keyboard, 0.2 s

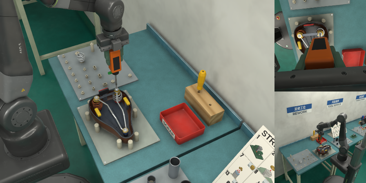R -99 727 883, -1 100 2, 90 0 44, 42. Base. Camera 1002, -1 72 70, 100 1 0

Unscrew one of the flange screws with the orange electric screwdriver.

> r7 x10
